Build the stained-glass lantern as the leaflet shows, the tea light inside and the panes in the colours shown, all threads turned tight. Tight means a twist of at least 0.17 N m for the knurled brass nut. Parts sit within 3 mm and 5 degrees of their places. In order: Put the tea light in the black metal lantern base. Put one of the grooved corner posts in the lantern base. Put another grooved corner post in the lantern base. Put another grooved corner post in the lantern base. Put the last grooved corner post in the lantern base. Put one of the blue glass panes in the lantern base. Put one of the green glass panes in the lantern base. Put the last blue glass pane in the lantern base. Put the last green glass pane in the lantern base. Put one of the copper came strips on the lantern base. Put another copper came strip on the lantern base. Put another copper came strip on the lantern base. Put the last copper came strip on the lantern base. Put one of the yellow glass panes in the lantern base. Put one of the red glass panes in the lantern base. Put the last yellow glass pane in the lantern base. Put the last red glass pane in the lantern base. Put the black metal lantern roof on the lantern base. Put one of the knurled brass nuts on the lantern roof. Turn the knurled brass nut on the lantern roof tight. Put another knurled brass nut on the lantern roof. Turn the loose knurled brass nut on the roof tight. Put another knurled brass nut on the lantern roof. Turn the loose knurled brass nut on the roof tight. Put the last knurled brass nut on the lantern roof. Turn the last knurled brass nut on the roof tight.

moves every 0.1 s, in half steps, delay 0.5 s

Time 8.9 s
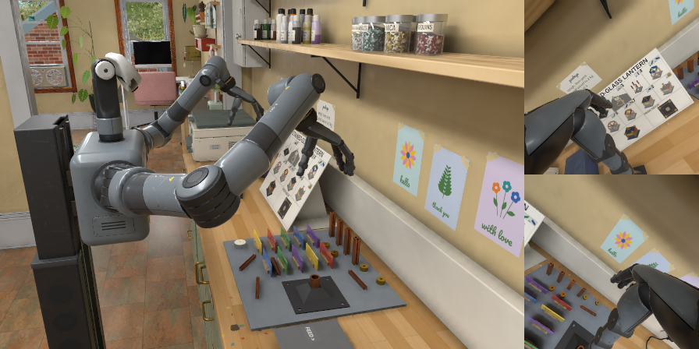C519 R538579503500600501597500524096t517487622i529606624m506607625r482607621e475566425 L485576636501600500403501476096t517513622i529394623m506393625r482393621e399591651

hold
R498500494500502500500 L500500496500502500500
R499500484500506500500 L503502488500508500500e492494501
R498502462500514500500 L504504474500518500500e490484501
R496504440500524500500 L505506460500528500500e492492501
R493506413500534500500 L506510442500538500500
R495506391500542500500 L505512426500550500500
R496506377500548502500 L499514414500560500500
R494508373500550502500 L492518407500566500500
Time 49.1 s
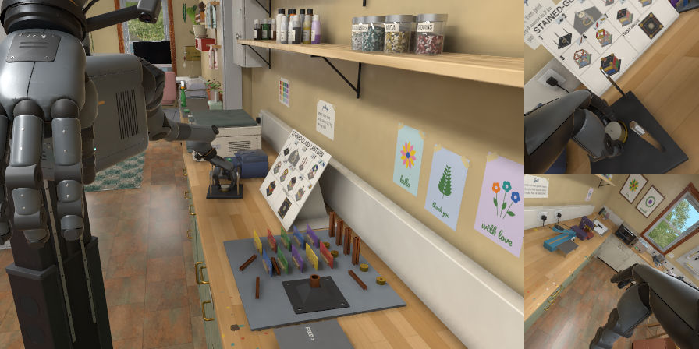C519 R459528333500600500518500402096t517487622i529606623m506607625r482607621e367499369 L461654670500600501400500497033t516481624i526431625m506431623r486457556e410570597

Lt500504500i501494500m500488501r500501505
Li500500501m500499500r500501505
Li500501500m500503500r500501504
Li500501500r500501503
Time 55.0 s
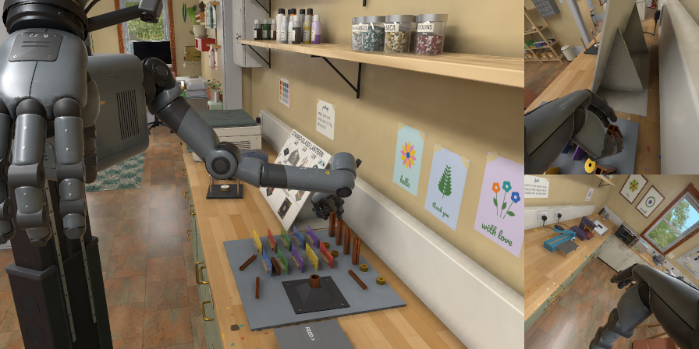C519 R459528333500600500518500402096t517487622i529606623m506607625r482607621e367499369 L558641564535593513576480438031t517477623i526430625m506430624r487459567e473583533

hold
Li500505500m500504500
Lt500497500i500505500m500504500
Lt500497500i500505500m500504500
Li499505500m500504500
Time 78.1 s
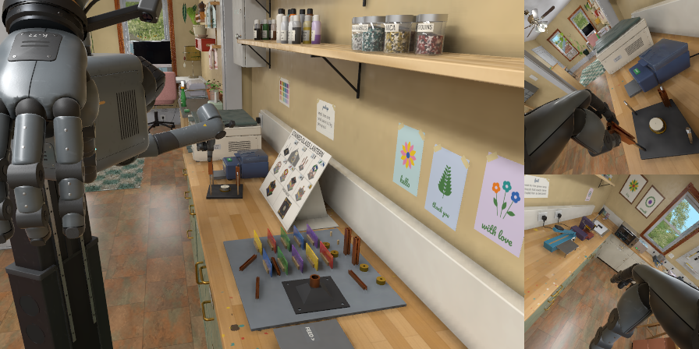C519 R459528333500600500518500402096t517487622i529606623m506607625r482607621e367499369 L446617657499600503536504407003t516468623i525442625m506455564r486457557e389584572

L500558500
L500564500e505506490
L498562500502498500500e504506492
L498548500t506484496i499516494
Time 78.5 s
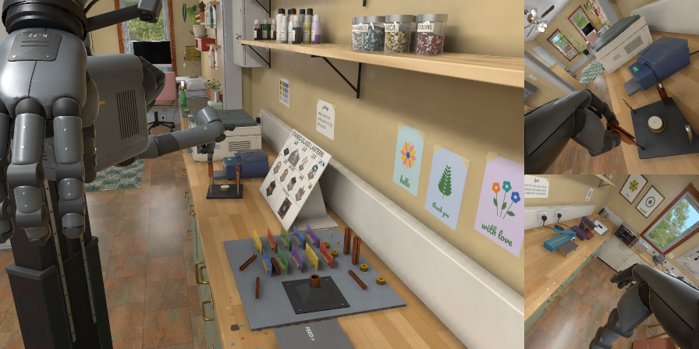C519 R459528333500600500518500402096t517487622i529606623m506607625r482607621e367499369 L446622657499600503536504407003t516468623i525442625m506455564r486457557e389585571

L498532500
L500520500
L500514500
hold
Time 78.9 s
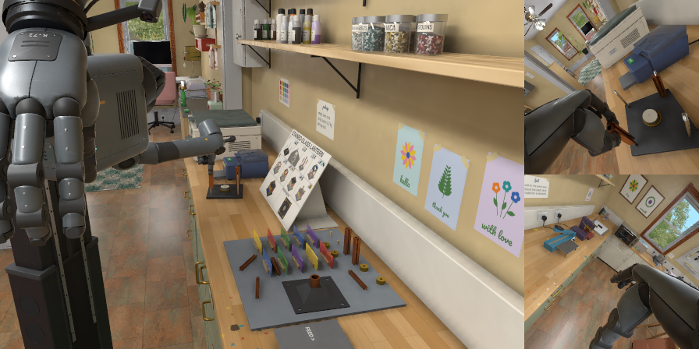C519 R459528333500600500518500402096t517487622i529606623m506607625r482607621e367498369 L446636657499600504536504407003t516468623i525442625m506455564r486457557e390587569

L500502500
Lt504484495
hold
L500504502t502488496i499512495
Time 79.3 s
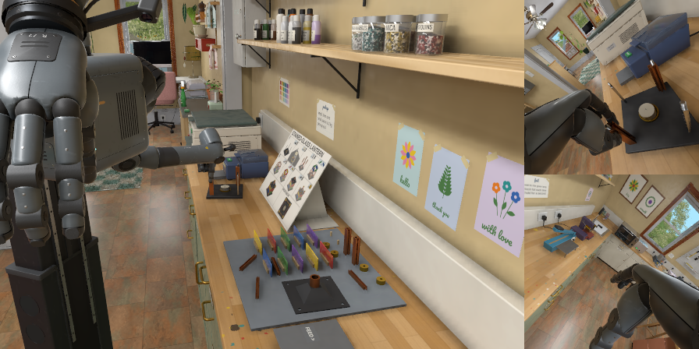C519 R459528333500600500518500402096t517487622i529606623m506607625r482607621e367499369 L446640657499600504536504407004t517468624i524442625m506455564r486457557e391588568

Lt501496499i500504499
Lt500501500i500499500
Li500499500
Lt501502500i500498500
Lt501502500i500498500
L500500500t501505500i501494500m500500502r500501502
Lt500507500i501493500m500501505r500501505
Lt499504500m500502507r500501505
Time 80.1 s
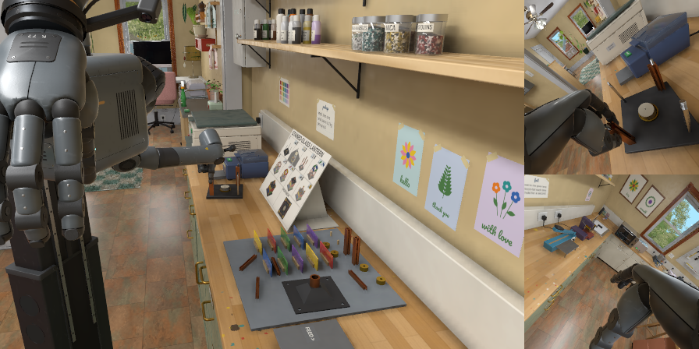C519 R459528333500600500518500402096t517487622i529606623m506607625r482607621e367499369 L446641657499600504536504407006t517470624i525440625m506455564r486457557e391588568

Lt499501500m500501507r500501506
Lm500500506r500501505
Lt500499500r500501504
hold
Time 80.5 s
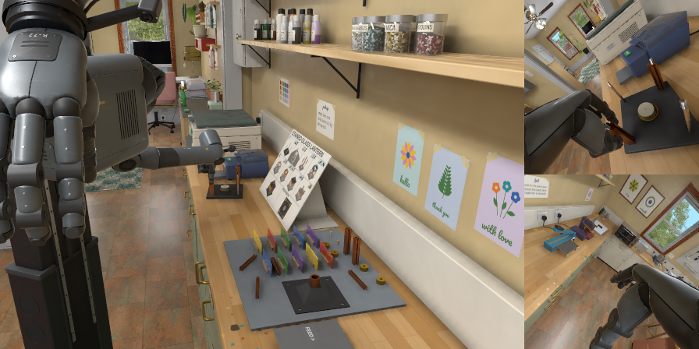C519 R459528333500600500518500402096t517487622i529606623m506607625r482607621e367499369 L446641657499600504536504407013t518475624i525435625m506455566r487458559e391588568

Lm500500501r500500501
hold
hold
L500488500
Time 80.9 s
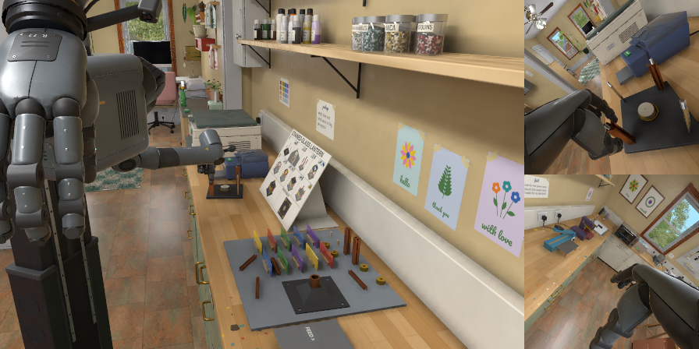C519 R459528333500600500518500402096t517487622i529606623m506607625r482607621e367499369 L446641657499600504536504407015t517476624i525432625m506456574r487460566e391588568

L500472500
L502446498
L506430494498502500500t500501500i500499500
L521434477498510500500e488490507
L541450458500518500500e488494501
L562466436500526502500e496500494
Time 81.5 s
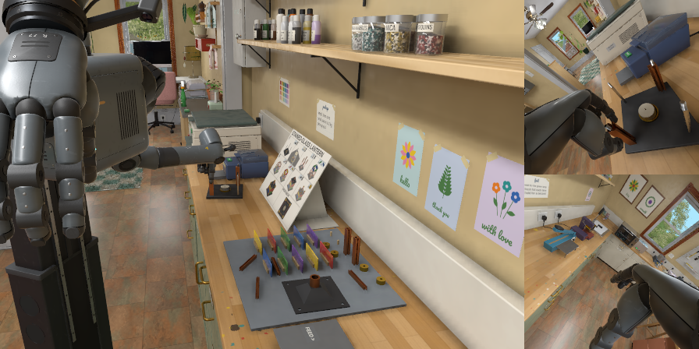C519 R459528333500600500518500402096t517487622i529606623m506607625r482607621e367499369 L446638657499600504536504407015t517476624i525432625m506456575r487460566e391588568

L579476421498530502500e505506490
L588480411498532500500e510508493
L590484410498532500500e514510495
L590488410498532500500e522512499
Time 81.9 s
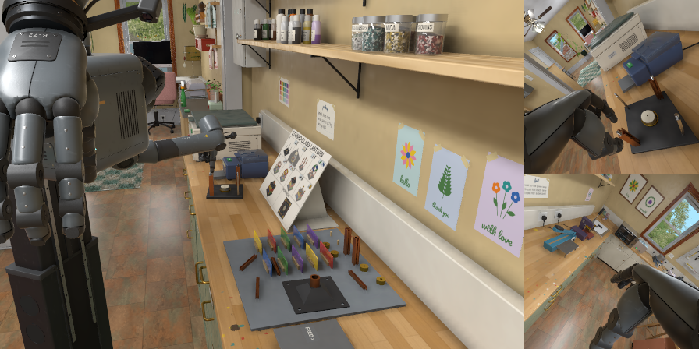C519 R459528333500600500518500402096t517487622i529606623m506607625r482607621e367499369 L451625652499600504530504405016t517477624i525431625m506456575r487460566e389586569

L590490412498530500500e530514502
L590492410498528500500e536514504
L590492410500528500500
L590496410498528500500
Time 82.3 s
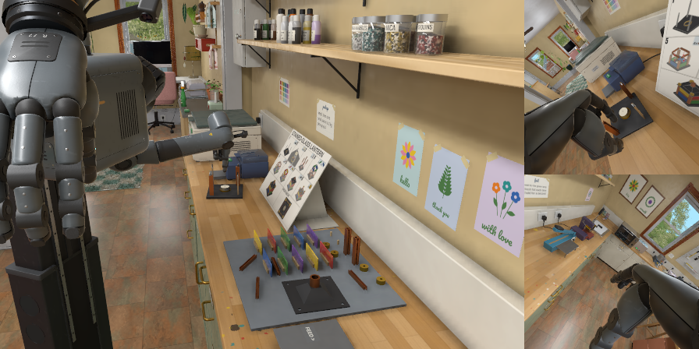C519 R459528333500600500518500402096t517487622i529606623m506607625r482607621e367499369 L468620634500600504507504400017t517477624i525431625m506456575r487460566e390588567

L592498410498528500500
L590500410498528500500e556512506
L588500411500528500500e558510506
L590502410500530498500e564510500
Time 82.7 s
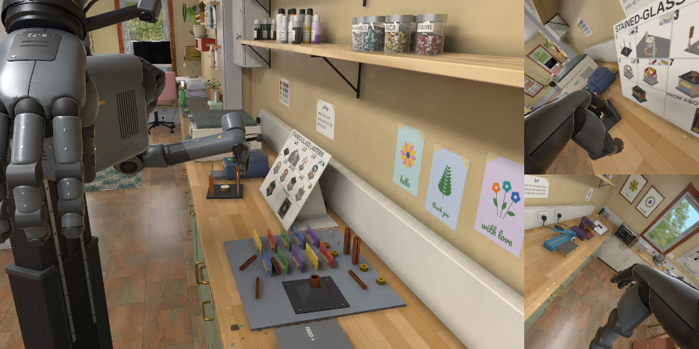C519 R459528333500600500518500402096t517487622i529606623m506607625r482607621e367499369 L488618615500600504486504401017t517477624i525431625m506456575r487460566e398591568

L590504410498528498500e568510494
L590508412498528500500
L590510412498528500500
L590512410500530498500
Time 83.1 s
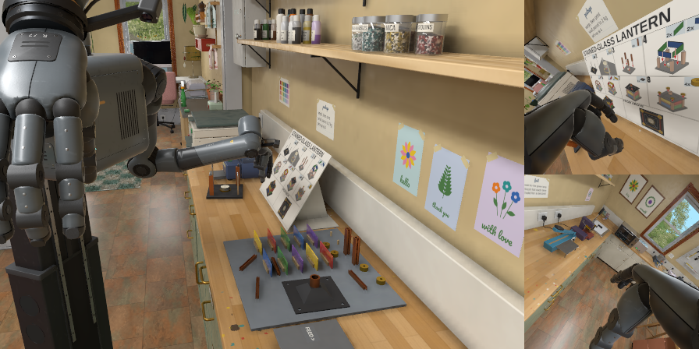C519 R459528333500600500518500402096t517487622i529606623m506607625r482607621e367499369 L509618592501600503463503407017t517477624i525431625m506456575r487460566e410594568

L590512410500530498500
L588516411498530500500e573494483
L588518413498530500500
L588522413498532498500
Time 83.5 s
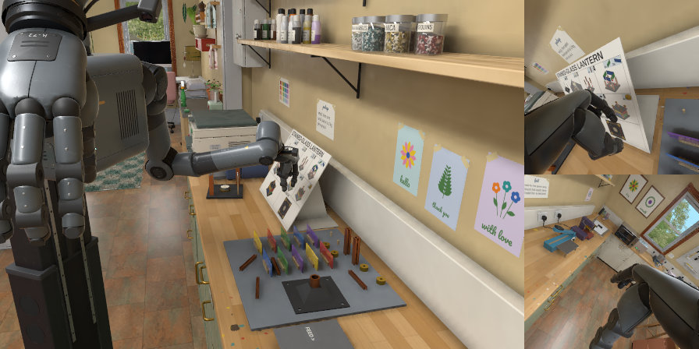C519 R459528333500600500518500402096t517487622i529606623m506607625r482607621e367499369 L526619575501600503446503416017t517477624i525431625m506456575r487460566e426595566

L583524417498532498500
L571524428500528498500
L556520441500522498500
L539516460498516498500
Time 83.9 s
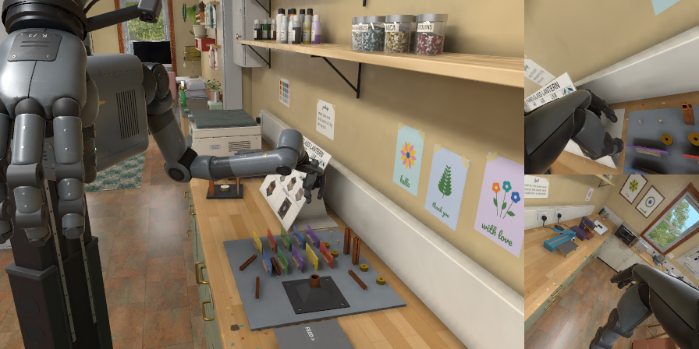C519 R459528333500600500518500402096t517487622i529606623m506607625r482607621e367499369 L548623553502600503427503432017t517477624i525431625m506456575r487460566e442594562

L523510477498510498500
L509506491
hold
hold
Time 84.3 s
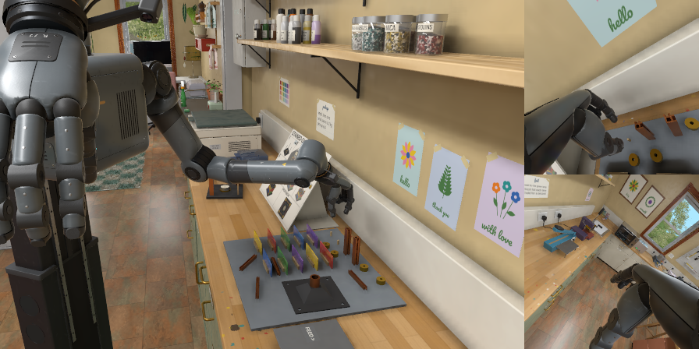C519 R459528333500600500518500402096t517487622i529606623m506607625r482607621e367499369 L561627540502600503416503446017t517477624i525431625m506456575r487460566e454592555

hold
L500500500
hold
hold
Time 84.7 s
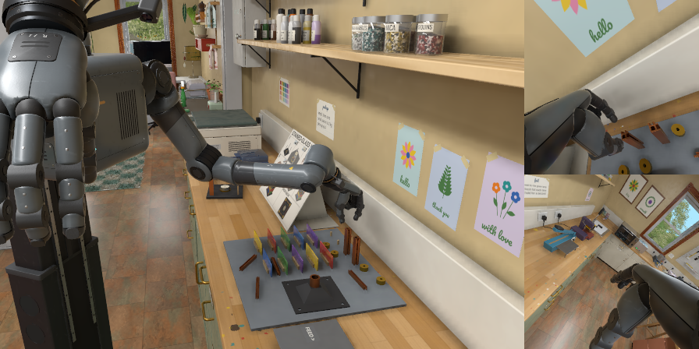C519 R459528333500600500518500402096t517487622i529606623m506607625r482607621e367499369 L564628537503600502414504450017t517477624i525431625m506456575r487460566e456591554

L500514500500502500500
L500528498
L498542498500502500500
L500546500e496502504
L500542502
L500532502
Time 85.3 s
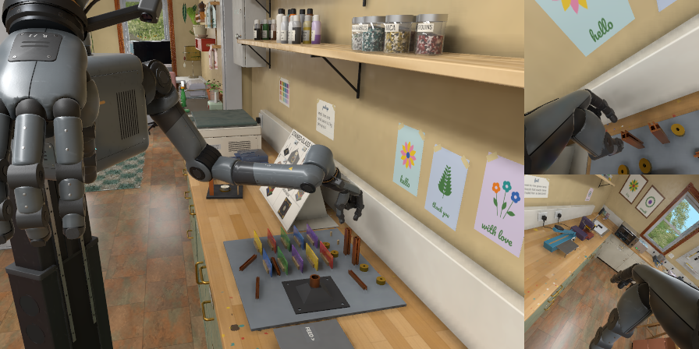C519 R459528333500600500518500402096t517487622i529606623m506607625r482607621e367499369 L564628537503600502414504450017t517477624i525431625m506456575r487460566e456591554

L500518500
hold
hold
hold
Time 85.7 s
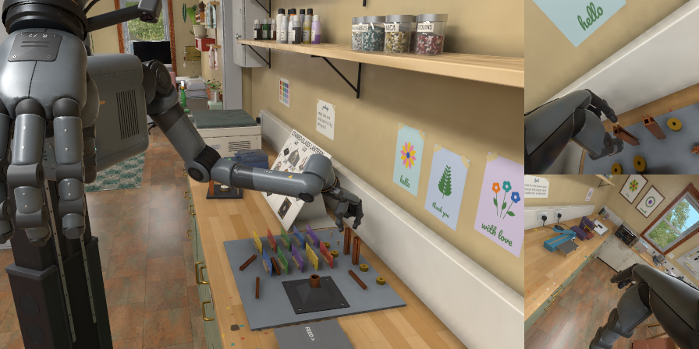C519 R459528333500600500518500402096t517487622i529606623m506607625r482607621e367499369 L564637536503600502413504451017t517477624i525431625m506456575r487460566e456592554

hold
L500500500t500493500i499506500
hold
Li499506500
Lt500495500i499506500
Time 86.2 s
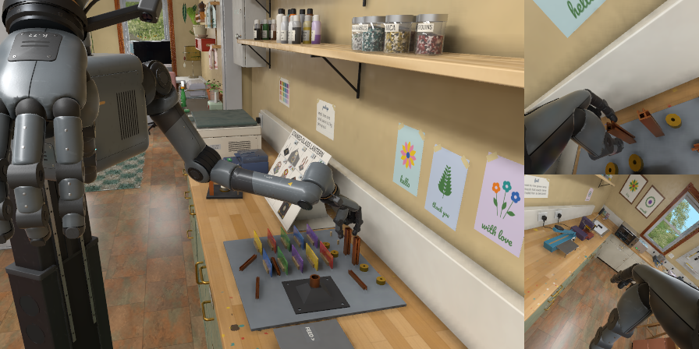C519 R459528333500600500518500402096t517487622i529606623m506607625r482607621e367499369 L564641536503600502413504451017t517477624i525431625m506456575r487460566e455592554

Lt500495500i499506500
Lt500495500i499507500
Lt501494498i500507497
Lt501489496i499512495m500500497r500500497
Lt502483494i499516493
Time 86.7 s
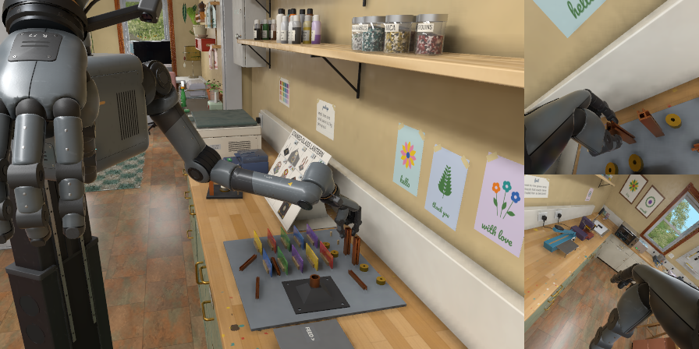C519 R459528333500600500518500402096t517487622i529606623m506607625r482607621e367499369 L564641536503600502413504451006t517470624i525438625m506456575r487460566e455592554

Li499515494m500500497r500500497
Lt504483495i499516494m500500497r500500497
Lm500500497r500500497
Lm500500497r500500497
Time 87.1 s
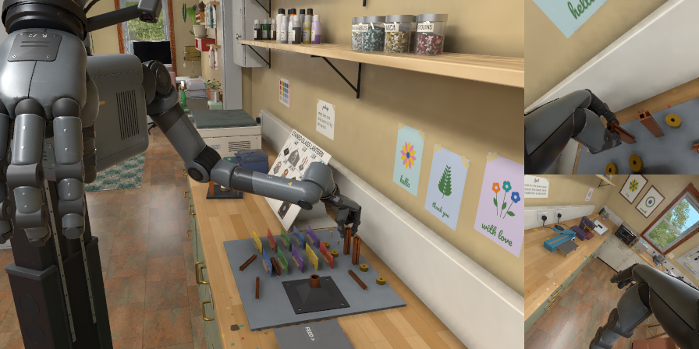C519 R459528333500600500518500402096t517487622i529606623m506607625r482607621e367499369 L564641536503600502413504451003t516468624i525441625m506456573r487460565e455592554

hold
Lm500500497r500499497
L500492500
L500480500
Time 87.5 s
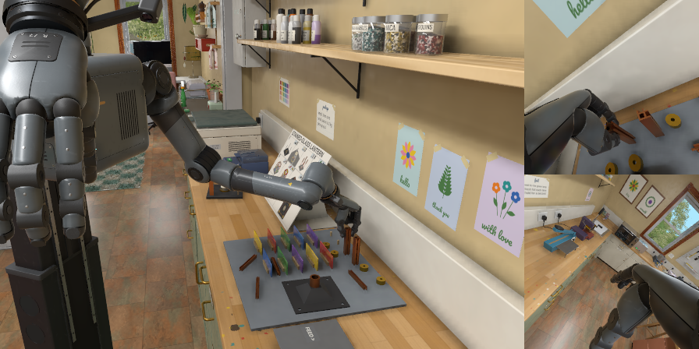C519 R459528333500600500518500402096t517487622i529606623m506607625r482607621e367499369 L564641536503600502413504451002t515467623i525441625m506456569r487460561e455592554

L496464504t505484495m500500497r500499499
L489448509
L476440529500502500500
L457442553i499517493m500499499r500499499
L439446576500504500500
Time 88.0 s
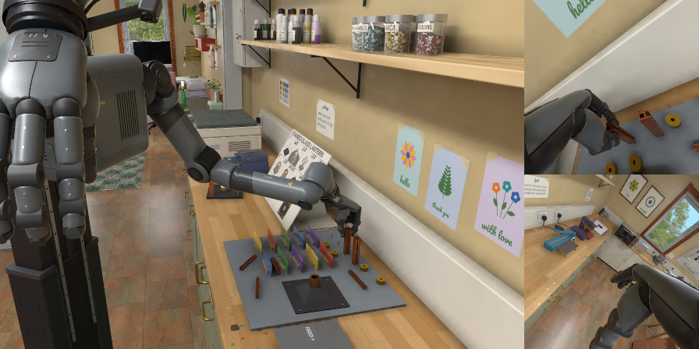C519 R459528333500600500518500402096t517487622i529606623m506607625r482607621e367499369 L564640536503600502413504451002t515467623i525441625m506456566r487459558e455592554

L428448590
L424452595500504502500e426492567
L422456595500504502500e422486563
L422460595500504502500e418482555
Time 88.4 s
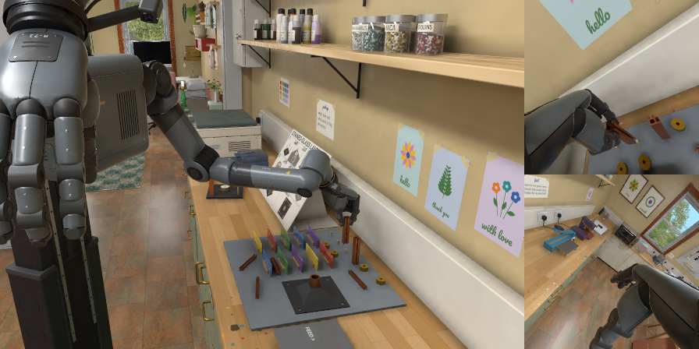C519 R459528333500600500518500402096t517487622i529606623m506607625r482607621e367499369 L559628542504600502413504451002t516467623i525441625m506456564r486458557e451592559

L422466595500504502500e415480547
L422470597500504500500e413476541
L422472599500504500500e414472535
L419476601e414470529
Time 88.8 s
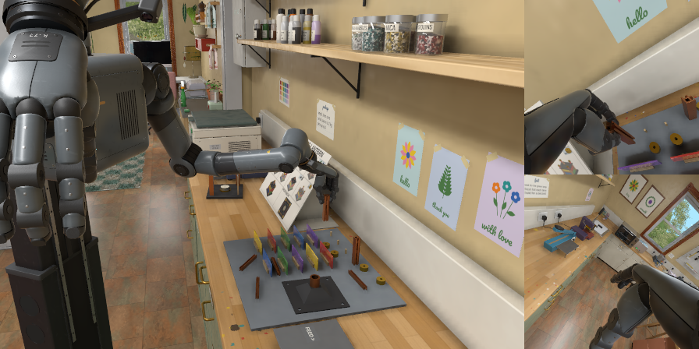C519 R459528333500600500518500402096t517487622i529606623m506607625r482607621e367499369 L546619560504600502411504454003t516467623i525441625m506455563r486457556e434591573

L420480599500502502500
L420482599500504502500
L420484599500504500500
L420488599
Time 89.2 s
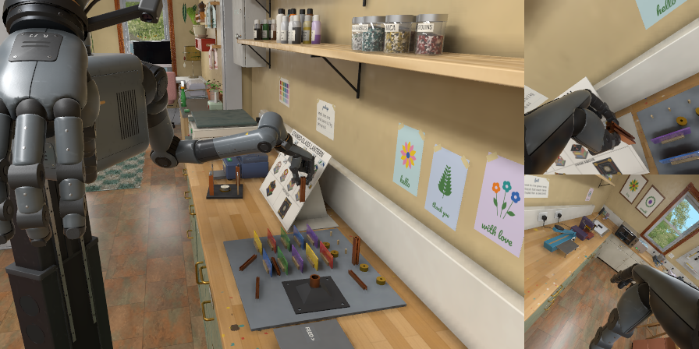C519 R459528333500600500518500402096t517487622i529606623m506607625r482607621e367499369 L529612581504600502410504456003t516467623i525441625m506455563r486457556e416586582

L422490599500502500500
L419494601500504500500
L419496601
L419498601500502500500
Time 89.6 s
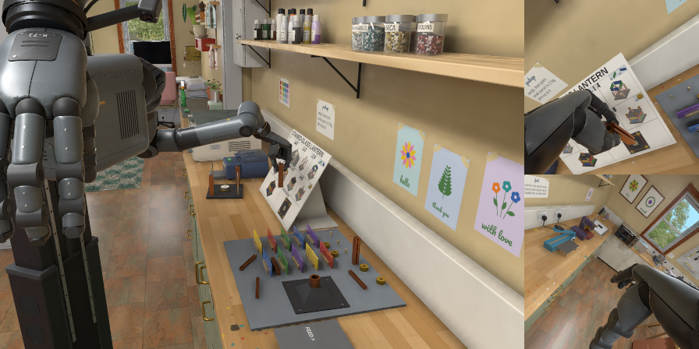C519 R459528333500600500518500402096t517487622i529606623m506607625r482607621e367499369 L512607603503600501409504459003t516467623i525441625m506455563r486457556e398579585

L421498601500502500500e472472502
L421500601502504500500e486490497
L421504601t506484495e492490503
L420508599500502502500e495480514
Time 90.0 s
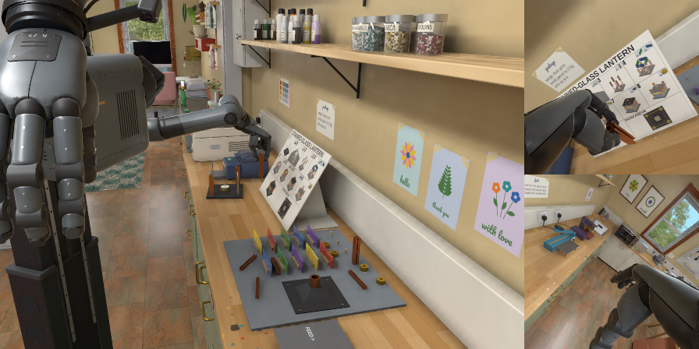C519 R459528333500600500518500402096t517487622i529606623m506607625r482607621e367499369 L495606624504600501408504461003t516467623i525441625m506455563r486457556e385572586

L419508601500504502500
L419512601500504500500
L419514601502504500500
L428514592
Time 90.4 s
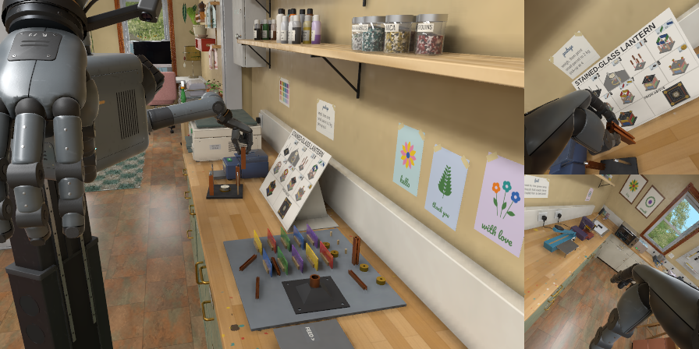C519 R459528333500600500518500402096t517487622i529606623m506607625r482607621e367499369 L477606646504600501407504463003t516467623i525441625m506455563r486457556e381568586

L439514580502502500500
L452512561500502500500
L467508540500502500500
L483504521
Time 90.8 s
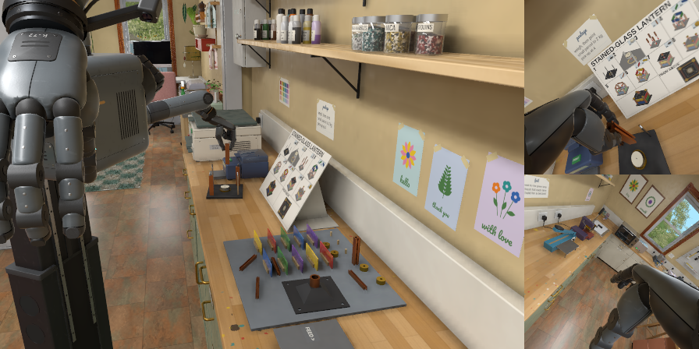C519 R459528333500600500518500402096t517487622i529606623m506607625r482607621e367499369 L460609668503600501406503465003t517468624i525441625m506455563r486457556e383562591

hold
L498498500
hold
hold
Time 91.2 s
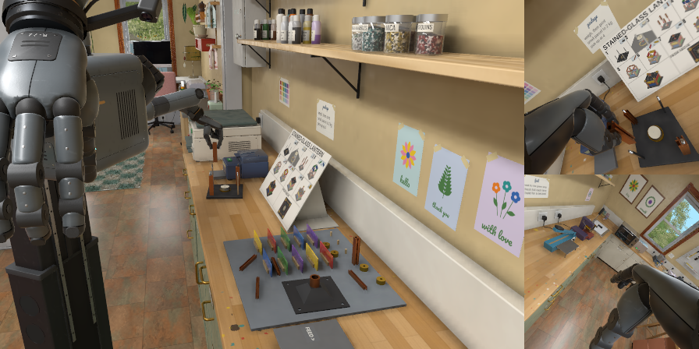C519 R459528333500600500518500402096t517487622i529606623m506607625r482607621e367499369 L447613684504600500406504467003t517468624i525441625m506455563r486457556e390559597

hold
hold
hold
L500508500
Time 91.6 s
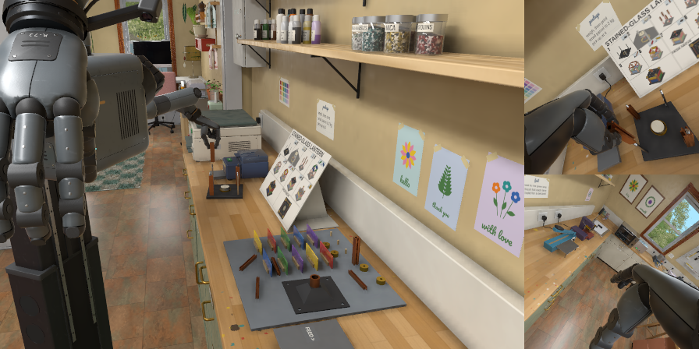C519 R459528333500600500518500402096t517487622i529606623m506607625r482607621e367499369 L447613685504600501405504468003t517468624i525441625m506455563r486457556e390559597

L498516500502502500500t503484495
L500516502
L500512502
L500510500
L500508498
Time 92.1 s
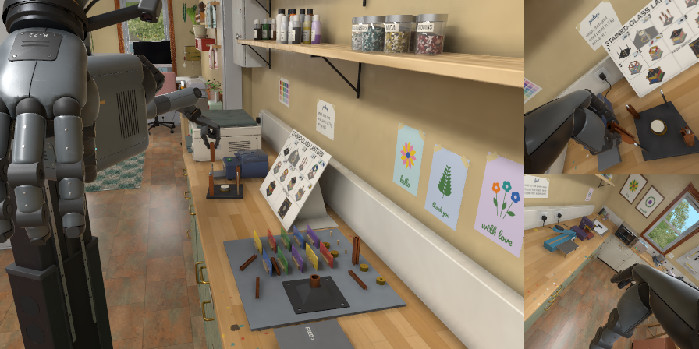C519 R459528333500600500518500402096t517487622i529606623m506607625r482607621e367499369 L446613685503600501406504467003t517468624i525441625m506455563r486457556e391559597

L498508498
hold
L500508502
hold
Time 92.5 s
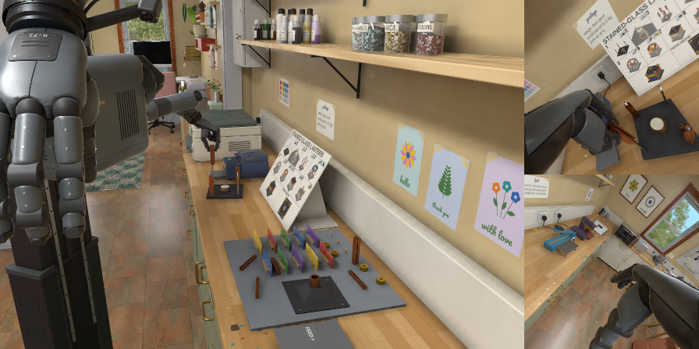C519 R459528333500600500518500402096t517487622i529606623m506607625r482607621e367499369 L446616686503600502405504468003t516467624i525441625m506455563r486457556e392560597

hold
L498502500
L498496500
L500490500
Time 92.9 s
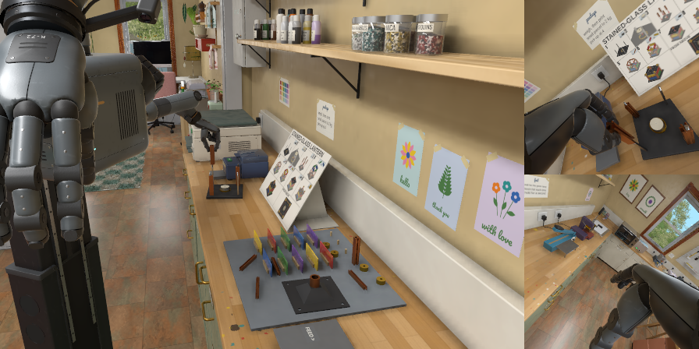C519 R459528333500600500518500402096t517487622i529606623m506607625r482607621e367499369 L446616685504600502405504468003t516467624i525441625m506455563r486457556e392560597

L500486500
L500488500
hold
hold
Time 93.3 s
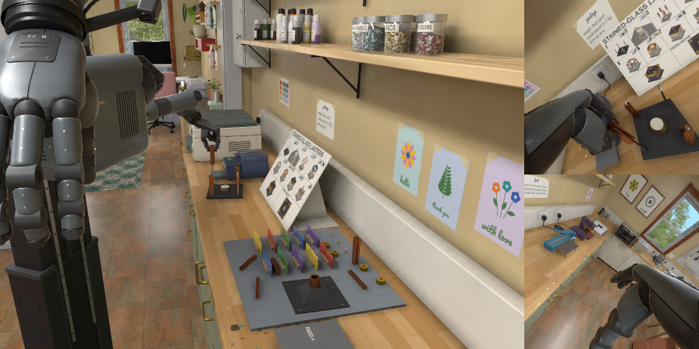C519 R459528333500600500518500402096t517487622i529606623m506607625r482607621e367499369 L446616685503600502405504468003t516467624i525441625m506455563r486457556e391560597

hold
hold
hold
hold
